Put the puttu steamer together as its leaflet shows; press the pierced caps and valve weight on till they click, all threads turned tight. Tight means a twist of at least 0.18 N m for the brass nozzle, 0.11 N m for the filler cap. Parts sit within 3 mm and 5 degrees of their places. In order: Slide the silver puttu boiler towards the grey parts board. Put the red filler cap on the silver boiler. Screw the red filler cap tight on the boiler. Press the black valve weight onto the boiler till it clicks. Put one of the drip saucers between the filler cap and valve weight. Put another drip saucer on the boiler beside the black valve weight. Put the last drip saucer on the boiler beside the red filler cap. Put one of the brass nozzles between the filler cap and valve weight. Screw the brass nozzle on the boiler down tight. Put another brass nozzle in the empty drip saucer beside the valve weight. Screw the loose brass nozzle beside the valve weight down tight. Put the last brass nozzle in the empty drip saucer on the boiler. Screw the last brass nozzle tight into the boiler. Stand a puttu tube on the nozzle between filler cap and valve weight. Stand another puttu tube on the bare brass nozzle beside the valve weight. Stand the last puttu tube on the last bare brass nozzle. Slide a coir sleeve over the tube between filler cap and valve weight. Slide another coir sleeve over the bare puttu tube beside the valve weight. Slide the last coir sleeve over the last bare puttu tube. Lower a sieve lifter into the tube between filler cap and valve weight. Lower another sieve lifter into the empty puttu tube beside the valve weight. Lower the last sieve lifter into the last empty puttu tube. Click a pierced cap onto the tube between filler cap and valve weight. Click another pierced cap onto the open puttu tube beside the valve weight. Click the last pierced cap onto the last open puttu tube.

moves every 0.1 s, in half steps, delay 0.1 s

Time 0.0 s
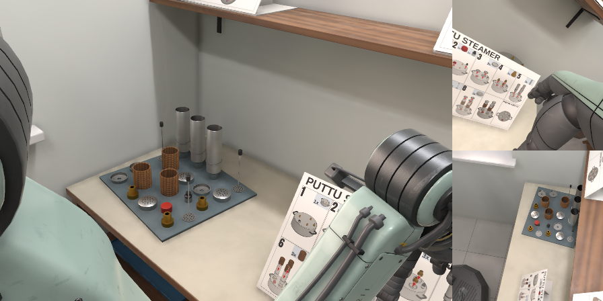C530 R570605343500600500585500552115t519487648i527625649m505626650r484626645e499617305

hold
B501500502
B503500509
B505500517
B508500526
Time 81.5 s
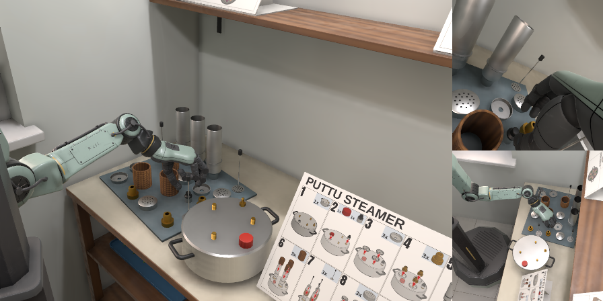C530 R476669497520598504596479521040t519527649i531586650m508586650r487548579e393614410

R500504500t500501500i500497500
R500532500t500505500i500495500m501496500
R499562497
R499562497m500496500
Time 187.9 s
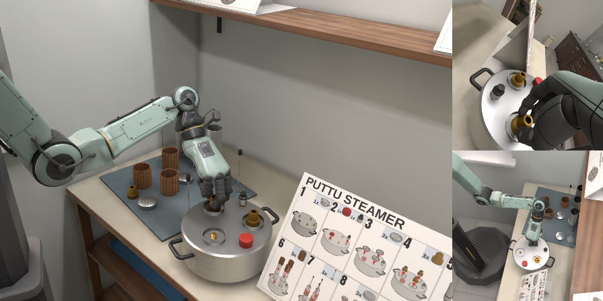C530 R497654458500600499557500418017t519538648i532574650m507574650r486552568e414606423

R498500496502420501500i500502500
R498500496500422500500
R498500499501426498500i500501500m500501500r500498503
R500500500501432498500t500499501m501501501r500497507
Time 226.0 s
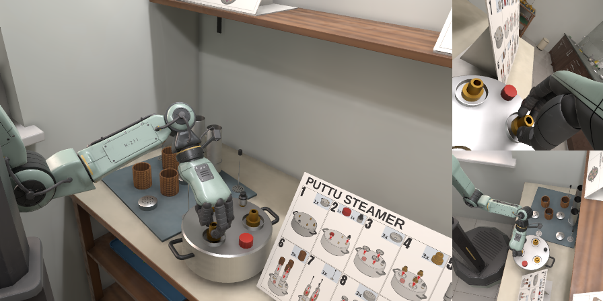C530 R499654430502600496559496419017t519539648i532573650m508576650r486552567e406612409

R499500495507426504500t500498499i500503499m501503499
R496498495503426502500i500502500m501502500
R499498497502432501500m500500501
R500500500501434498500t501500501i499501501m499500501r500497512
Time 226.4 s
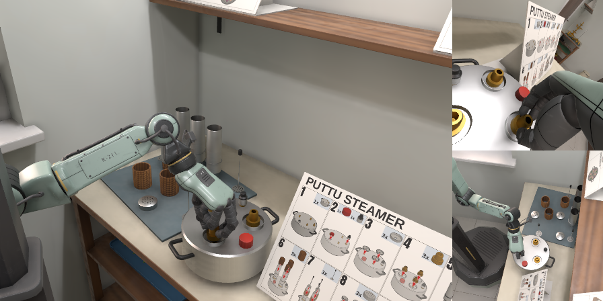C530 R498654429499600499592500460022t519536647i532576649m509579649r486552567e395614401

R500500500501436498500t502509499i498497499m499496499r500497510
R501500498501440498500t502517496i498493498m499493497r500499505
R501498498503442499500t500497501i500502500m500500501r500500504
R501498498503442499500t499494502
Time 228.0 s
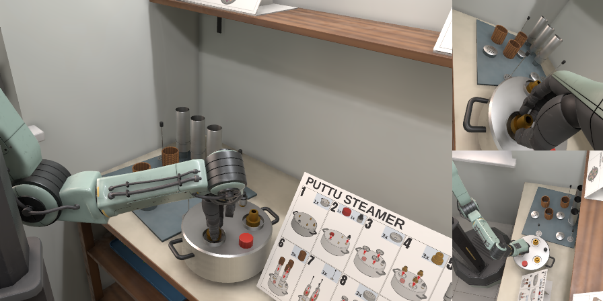C530 R499654429501600500491500600024t519534649i531578650m508577650r486549580e419609395

hold
hold
hold
hold
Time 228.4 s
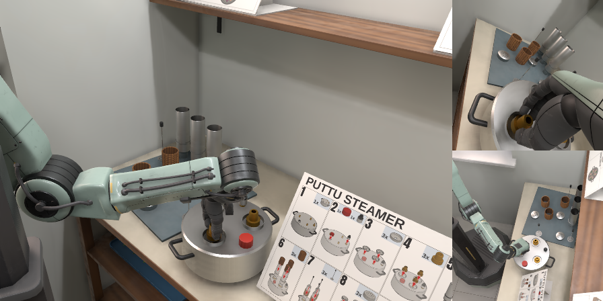C530 R499654429501600500479500598024t519534649i531578650m509578650r486549580e425607396

R502502501500498500500t500503500i500498500m500499500
Rt500506500i500495500m500495500
Rt500507500i500494500
R498500499500508500500i500497500m500495500
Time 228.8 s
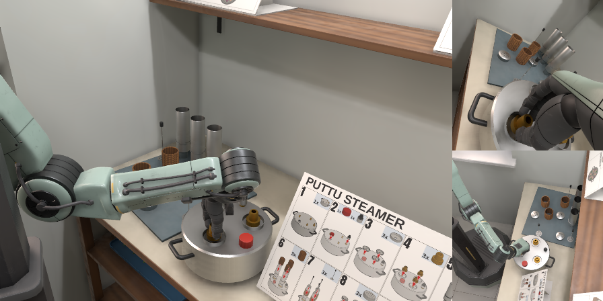C530 R499654429500600500479500598021t520537649i531576650m509577650r486549580e425606396

R498500499500542500500t500503499m500499500
R500502500499576502500t501512496i499494498m499496498r500500498
R497502501500586500500t503521492i498489496m499492496r500500496
R497500501501586498500t504527490i498487495m499489495
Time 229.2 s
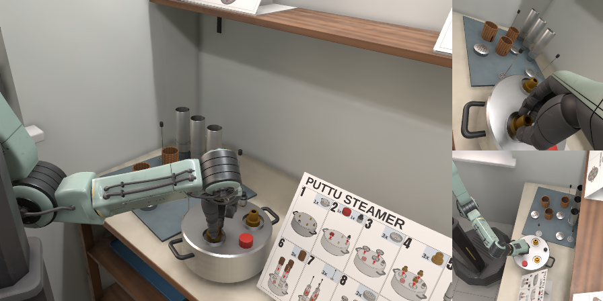C530 R499654429499600499517501599016t519539649i531574650m508573650r486549579e417610395

R499500502501580498500i498487495r500500496
R499500502499574497500t505526491i498486495r500500497
R499500502499568497500r500500497
R498500503498566499500r500501497
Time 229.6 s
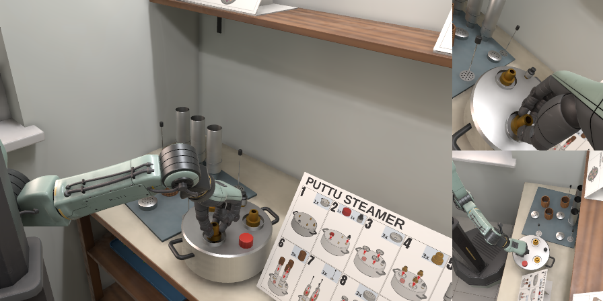C530 R499654429499600500569500572014t518540649i532574650m508572649r486549574e399614396

R500498504498562499500
R501498503499560497500t506526491r500501497
R501498503499558497500
R500498504498558499500r500501497
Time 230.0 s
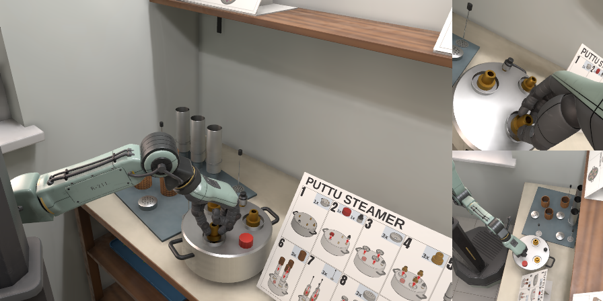C530 R498654429500600500595500532014t518540649i532574650m508572649r486550570e390615396

R501498505500558500500
R502498504500558500500
R502498504498560499500t507526491i497486495r500501499
R502498504498564499500
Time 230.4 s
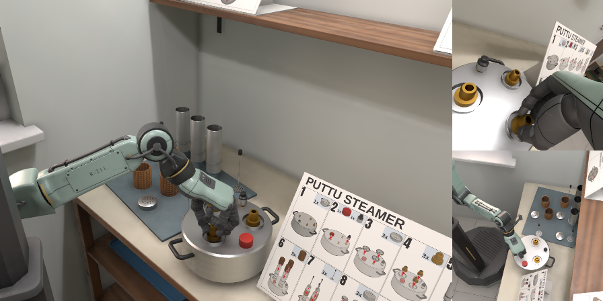C530 R498654429500600500599500488014t518540649i532574650m508572649r486551568e389615397

R502498504500566500500
R504498505500566500500
R504498505500574500500
R504498505499580502500
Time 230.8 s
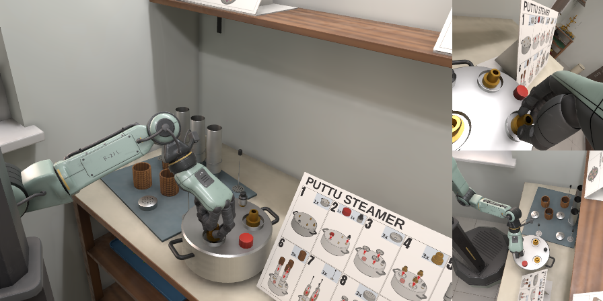C530 R498654429500600500581500441013t518541649i532574650m508572649r486552568e396614401

R505498503497560501500
R505498503497526501500i496484495
R505498503500506500500
hold
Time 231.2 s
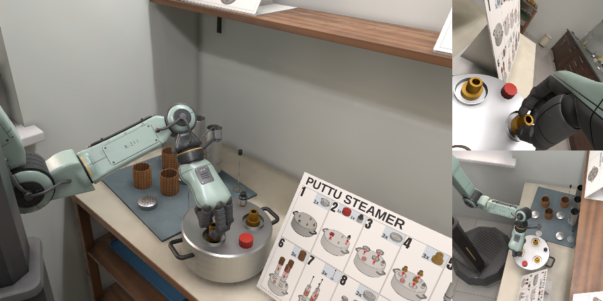C530 R498654430500600499556499417013t518541649i531574650m508572649r486552568e405612408

Rt507524491i497485494m500491496
Rt503512497i499493498m500496499
R503498502500498500500t499500500i501500500m500500501
Ri500501500m500501500
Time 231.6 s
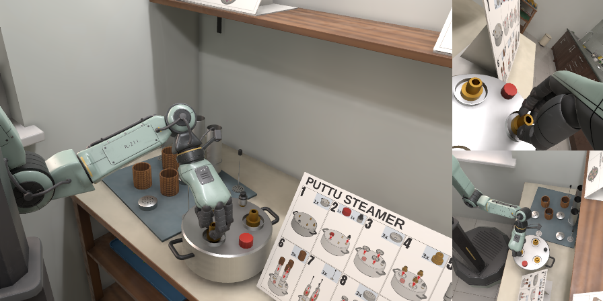C530 R498654430500600499556499417014t518540649i531574650m508573650r486552568e406612408

Rt500499500
R503500502499480502500i499501500m500501499
R502500501499446502500t501499499i500502500m500501499
R498500499502426501500t501497499i500505500m500504499
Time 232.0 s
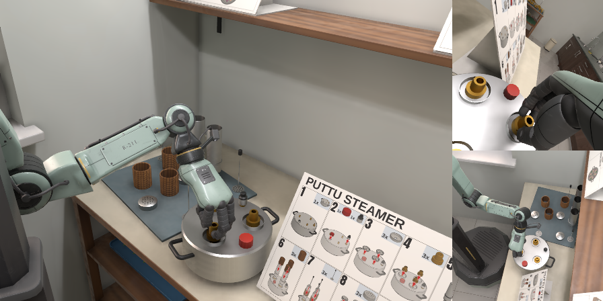C530 R499654430500600499566500425019t517538649i531575651m508575650r486552568e404612407

R498498496503426499500t501496499
R498500496501430498500m500503500
R499502497501434498500i500500499m500500501r500498504
R500502500500438500500t500500501i500499500r500499506
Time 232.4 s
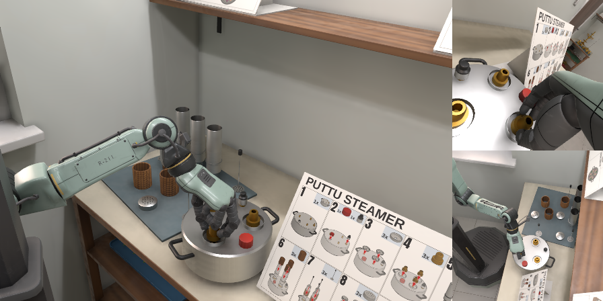C530 R498654430499600499596500471027t519534648i531580651m508579649r486551568e393615399

R500500500500440500500t501501501r500499506
R499500497503442499500i500499500r500499507
R499500497503442499500r500499506
R499500497500442500500r500499505
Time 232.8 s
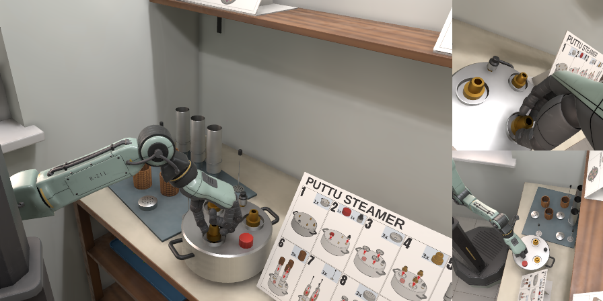C530 R498654430500600499599500517025t519534649i531578650m508578650r486549576e389615396

R501500498500442500500
R501500498502442501500
R501500498502440501500
R501500498502436501500
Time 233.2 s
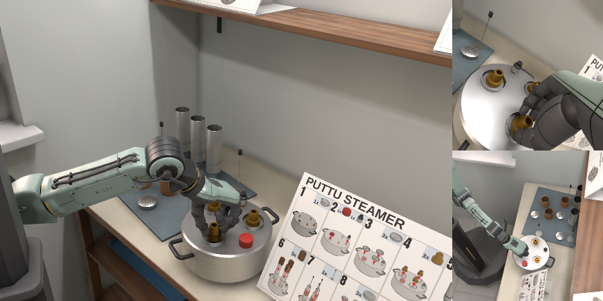C530 R499654429500600499581500558024t519535649i531578650m508578650r486549579e392615396

R501500498501434503500
R501500498499428502500
R502500501499422502500
R503500499501416503500
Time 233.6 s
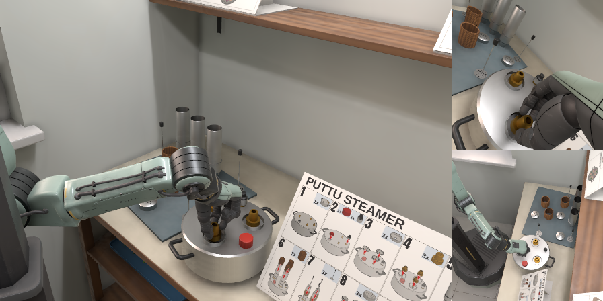C530 R499654429501600499540500592024t519535649i531578650m508578650r486549579e404613395

R503500499501412503500
R501500498499420502500
R500498500499454502500
hold
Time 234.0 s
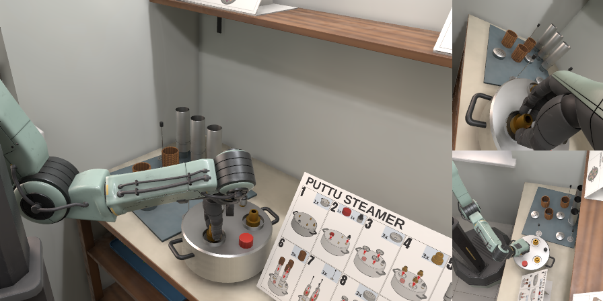C530 R499654429501600500481500598024t519535649i531578650m508578650r486549579e423607396

hold
R498500499499500502500
R500500500
hold
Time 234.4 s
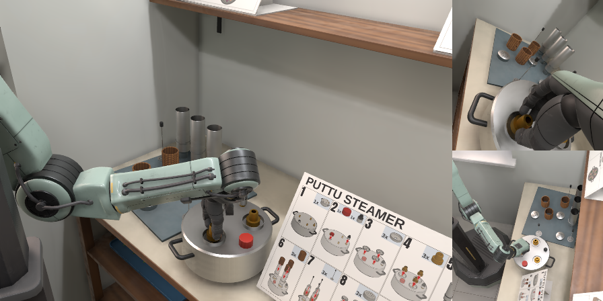C530 R499654429500600500479500598024t519535649i531578650m508578650r486549579e425606396

Rt500504500i500497500m500498500
R500500500500498500500t500506500i500495500m500495500
R498500499t500506500i500495500
R498500499500500500500t500501500i500499500m500495500
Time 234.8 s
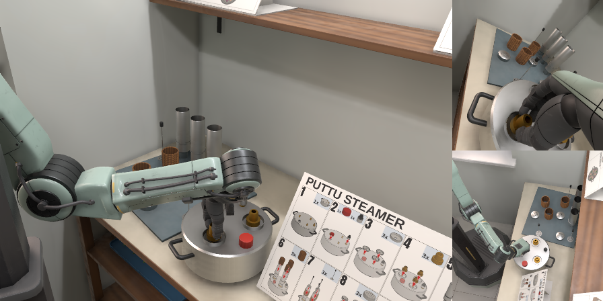C530 R499654429500600500478500598019t519538649i531575650m508575650r486549579e425606396

R500500500500514500500t500504499i499498500m501500500
R499500502500548500500t502514496i499493498m500496498r500500498
R496500500500576500500t502522492i498489496m500492496r500500496
R496500500500584500500t504527490i498487495m499490495
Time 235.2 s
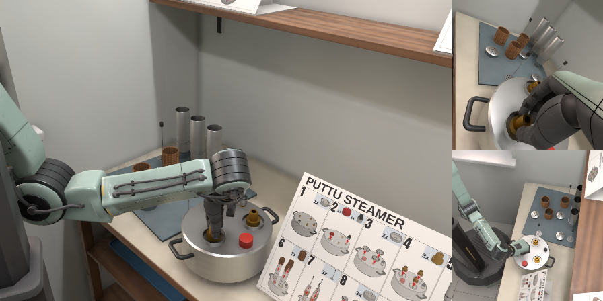C530 R499654429500600499503501600015t518539649i531574650m508572649r486549578e421608396

R495500501501584498500r500500497
R496498502499580497500i498486496m499490496r500500497
R498498503498572499500t507525491r500500497
R498498503498568499500r500501497
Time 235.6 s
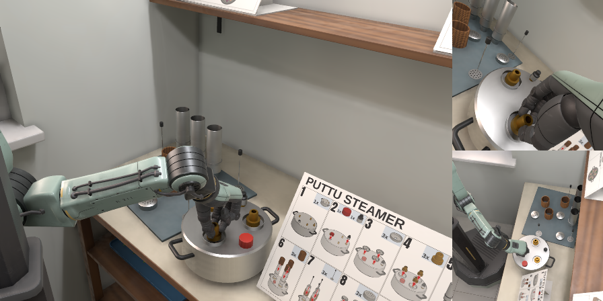C530 R499654429499600500561501580013t516541648i532574650m507571649r486549574e402614395

R497498505499566497500i497487495m500492497r500501497
R497500505499562497500
R499498506501558498500t508526491r500501497
R499498506500558500500
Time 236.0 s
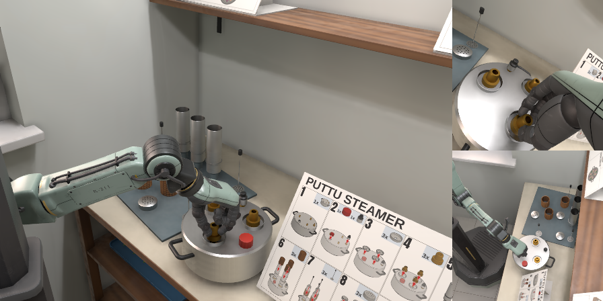C530 R498654429500600500589500546012t517541648i532573650m507570649r486550571e391615396

R499498506498558499500
R500498507498558499500t508525491i497486495r500501498
R501498505500558500500
R501498505500560500500
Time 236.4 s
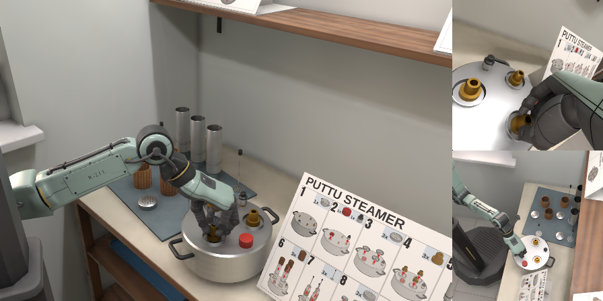C530 R498654429500600500600500504012t517541648i532574650m507570649r486551568e389615396

R503498506498564499500
R503498506498566499500
R503498506500568500500
R506498506500574500500
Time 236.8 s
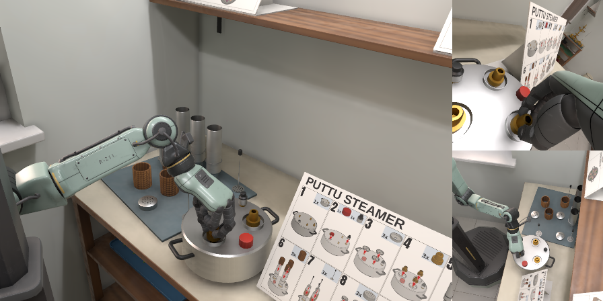C530 R498654429500600500587500451012t517541648i532574650m507570649r486551567e394615400

R506498506500578500500t509525491i496485495
R506498506499556502500
R507498504499524502500
R505498503
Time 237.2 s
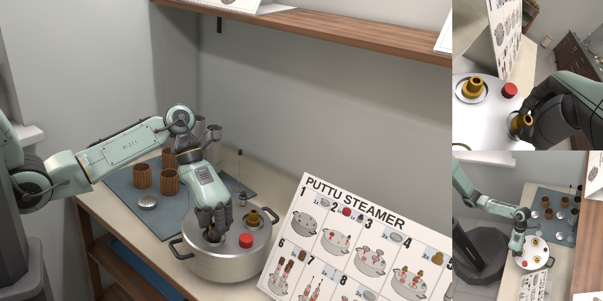C530 R498655430500600499556500417013t518541648i531574650m507570649r486551567e405612408

hold
Rt507523492i498485495m500494497
R505498503500498500500t503510497i499493498m500497499
Rt499500500i500501500m500501500
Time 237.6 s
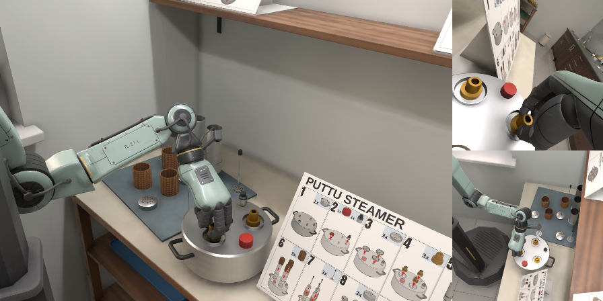C530 R498655430500600500555500417013t519541649i530575650m507570649r486551567e406612408

Rt500499500
Ri500501500m500501500
R503498502500476500500t501500500i500501500m500501500
R503500502500442500500t501499500i500502500m500502500
R502500501502424501500t501496500i500504500m500504500
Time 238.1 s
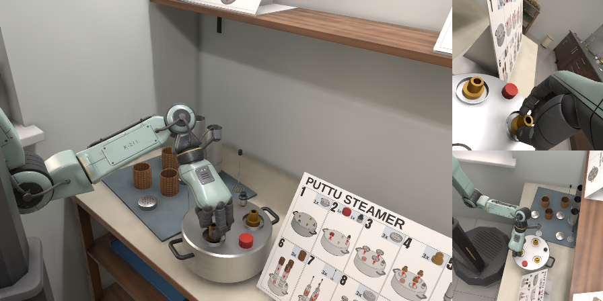C530 R498654430500600499562500421017t518538649i531576651m507572649r486551567e404612407

R498500499500426500500t501496499i500502500m500503499
R498500499501432498500t500497499m500503499
R498500499503434499500m500501500r500499501
R499500497501436498500i500499500m501500501r500498506
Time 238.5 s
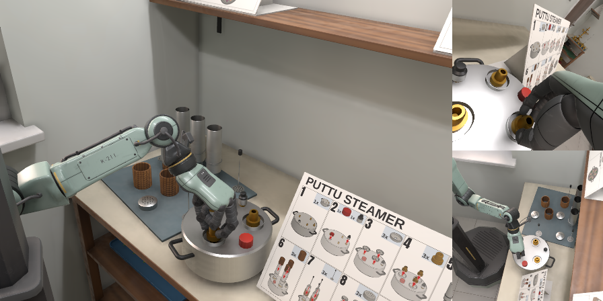C530 R498654430499600499594500465025t519534648i531579651m507577649r486551567e393615399

R499500497501440498500t500501501m501500501
R499500497502442501500r500499507
R499502497502442501500r500499507
R501502498500444500500
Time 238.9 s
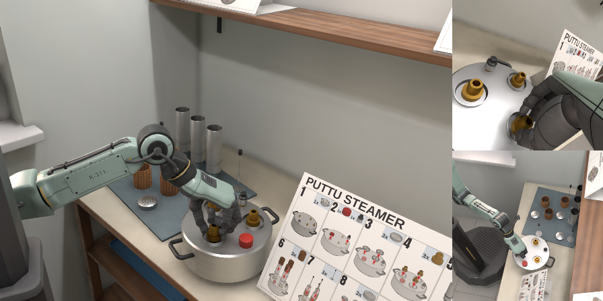C530 R498654430500600500599500513024t519534649i531578651m508577650r486549573e389615396

R501500498500444500500r500499504
R501500498502442501500
R501500498502438501500m500501500r500500501
R501500498500434500500
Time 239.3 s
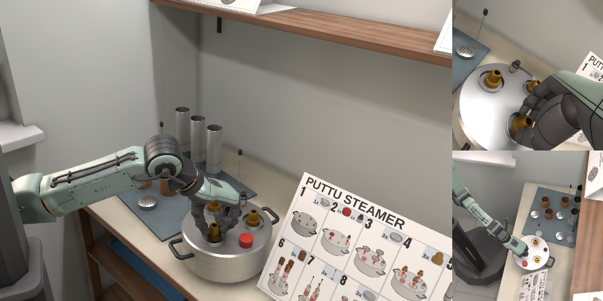C530 R498654429500600500584500554024t519535649i531578651m508577650r487548579e393615396

R501500498500434500500
R501500498501430503500
R500500500501424503500
R503500499499418502500
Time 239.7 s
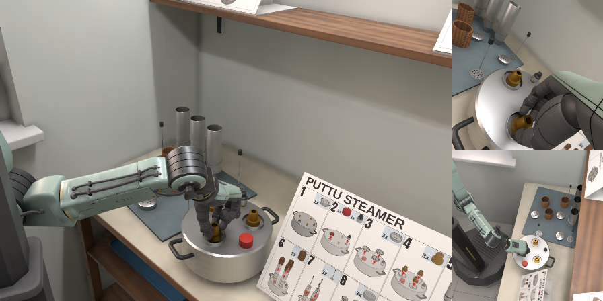C530 R499654429501600500546500589024t519535649i531578651m508578650r486548580e404613395

R503500499498412503500
R503500499500422504500
R500498500501454503500
hold
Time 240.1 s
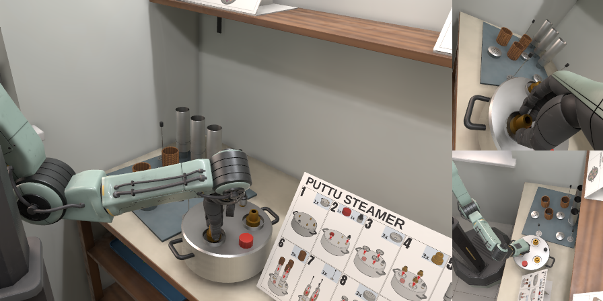C530 R499654429501600500486500599024t519535649i531578651m508578650r486548580e423607396

hold
hold
hold
hold
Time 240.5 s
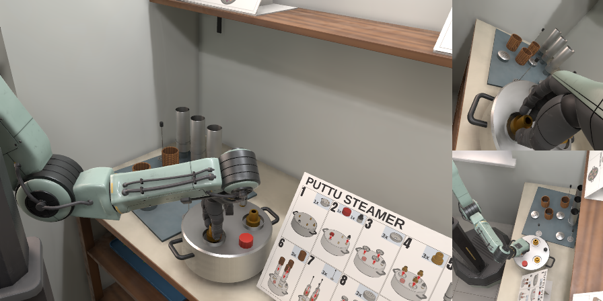C530 R499654429500600500479500598024t519535649i531578651m508578650r486548580e425606396

R502502501
R500502500
hold
hold
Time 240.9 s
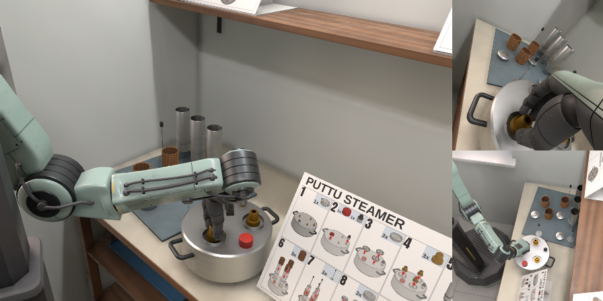C530 R499654429500600500479500598024t519535649i531578651m508578650r486548580e425606396

hold
R500500500500498500500t500502499i500497499
R500500500t500506499i500494499m500496500
Ri500494500
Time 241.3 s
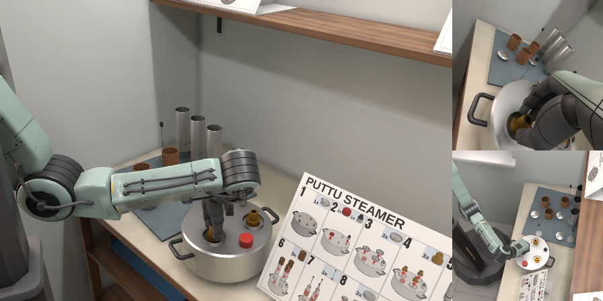C530 R499654429500600500479500598024t519535649i531578650m508578650r486548580e425606396

R500500500500508500500t500504500i500495500m501495500
R498500499500542500500t501507498i499497499m500497498r500500499
R497500498498576499500t502517494i499493497m500493496r500500496
R497500498498586499500t503525491i498490496m499489495
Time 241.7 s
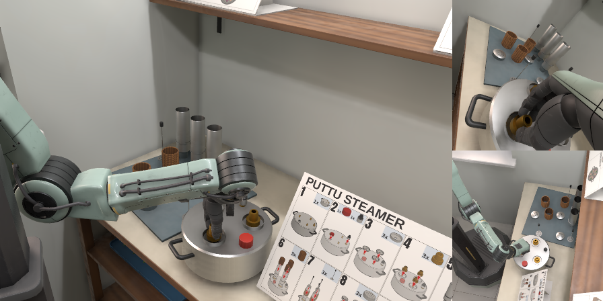C530 R499654429500600500492500600018t519537649i531573650m508576650r486548580e422608396

R497500498501582498500m499488495r500500496
R497498501501578498500t505523492i498489496m499486495r500500497
R497498501498574499500r500500497
R499498502498568499500r500501497
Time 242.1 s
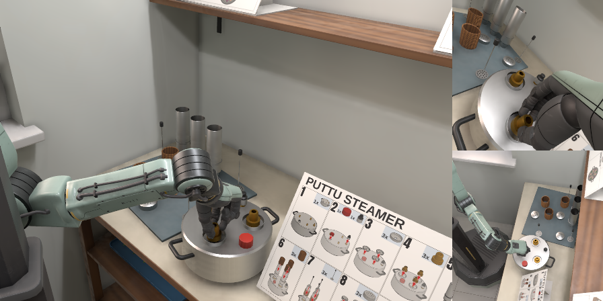C530 R499654429500600500552500585017t518540648i531573650m508577650r487548575e403613395

R499498502498566499500r500501497
R497498501498564499500
R499500502498560499500m500487494r500501497
R498500503500558500500
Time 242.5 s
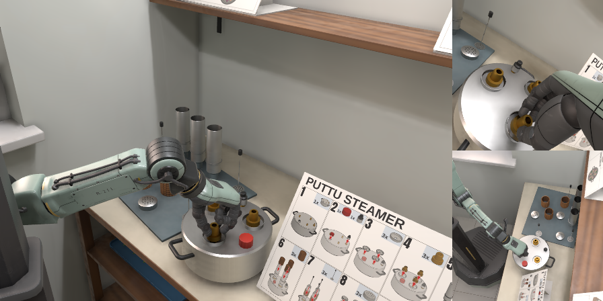C530 R499654429500600500587500549016t519539648i531573649m507577650r486549571e392615396

R498498503500558500500
R498498503500558500500r500501498
R500498504500558500500
R500498504500560500500
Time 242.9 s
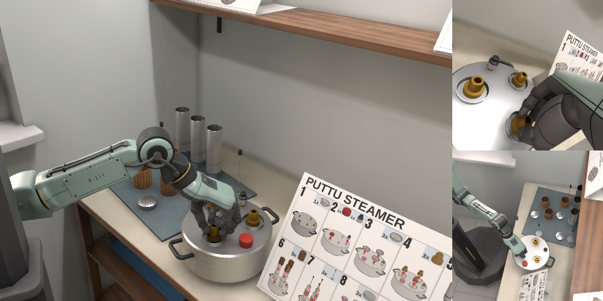C530 R498655429500600500599500512016t518539648i531573649m508577650r486550569e388615396

R501498503499562502500
R502498504499566502500
R501498505500568500500
R502498504500572500500
